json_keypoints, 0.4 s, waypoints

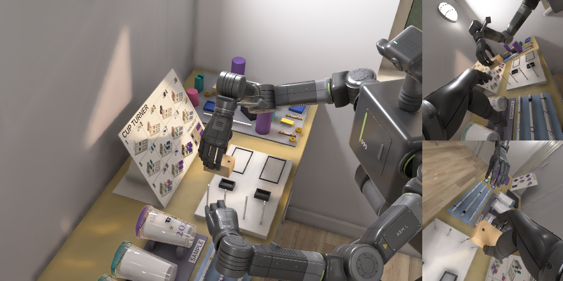R 523 -76 1039, 0 -1 -100, 54 84 -1, 46, tips 15 17 125, 21 78 125, 4 78 125, -12 78 122, -28 73 109. L 570 180 1024, -3 -45 -89, 11 89 -45, 96, tips 15 12 123, 21 -106 124, 4 -106 125, -13 -107 122, -28 -104 102. Base. Camera 846 1007 2029, -20 -75 -63, -97 22 6
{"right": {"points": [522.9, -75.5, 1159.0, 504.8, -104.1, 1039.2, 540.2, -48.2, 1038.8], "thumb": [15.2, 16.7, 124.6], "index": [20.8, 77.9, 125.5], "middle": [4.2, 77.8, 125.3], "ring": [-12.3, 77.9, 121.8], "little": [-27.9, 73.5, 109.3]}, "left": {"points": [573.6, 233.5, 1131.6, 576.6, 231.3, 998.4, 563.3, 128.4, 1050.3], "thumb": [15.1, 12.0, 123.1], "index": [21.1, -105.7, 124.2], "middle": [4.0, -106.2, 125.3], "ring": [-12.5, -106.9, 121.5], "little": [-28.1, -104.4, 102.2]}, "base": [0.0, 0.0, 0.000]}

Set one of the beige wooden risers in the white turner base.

{"right": {"points": [522.7, -77.2, 1093.7, 508.6, -99.4, 973.8, 536.1, -56.2, 973.6], "thumb": [16.8, 48.8, 116.4], "index": [20.8, 59.9, 122.3], "middle": [4.3, 66.6, 122.5], "ring": [-11.6, 73.5, 120.6], "little": [-27.9, 73.3, 109.3]}, "left": {"points": [573.7, 233.5, 1131.6, 576.7, 231.5, 998.4, 563.4, 128.6, 1050.1]}, "base": [0.1, 0.0, 0.000]}
